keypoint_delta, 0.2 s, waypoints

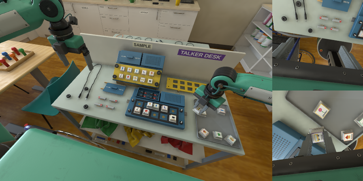R 325 494 299, 0 100 -1, 57 -1 -82, 27. L -250 291 394, 0 100 0, 97 0 -26, 110. Base. Camera 569, 0 76 65, 100 0 0

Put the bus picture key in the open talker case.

R449501493512499500487499500 L500500500500500500500500500 B500500500
